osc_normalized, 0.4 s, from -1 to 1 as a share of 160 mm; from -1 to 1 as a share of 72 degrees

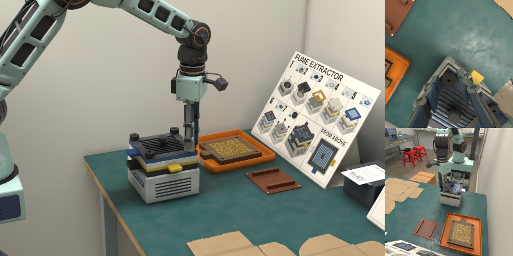R 542 -2 155, 0 0 -100, -60 -80 0, 35. Base. Camera -48 -1366 806, 37 85 -38, 92 -39 1

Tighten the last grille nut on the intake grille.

[0.002, 0.000, 0.002, -0.002, 0.000, 0.014, 0.73, 0.000, 0.000, 0.000]
